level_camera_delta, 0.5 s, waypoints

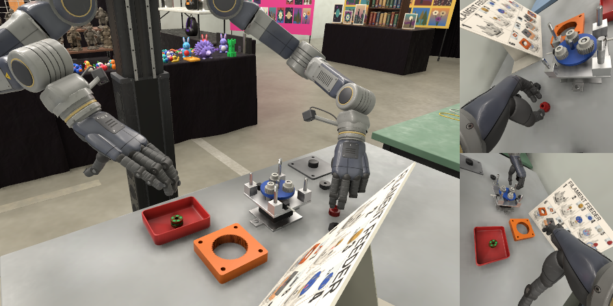R -175 305 501, 0 100 0, 97 0 -23, 96, tips 15 -36 106, 21 130 107, 4 131 108, -12 131 105, -31 125 83. L 249 429 640, 0 100 -1, 28 1 96, 22, tips 15 -28 124, 24 -66 125, 7 -66 125, -10 -40 66, -22 -38 60. Base. Camera 472, 0 44 90, 100 0 0

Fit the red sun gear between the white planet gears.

R500500500t500500500i500500500m500500500r500500499l500500500 L500517501492501497491t500497500i500504500m500504500r500500500l500500500 B500500500
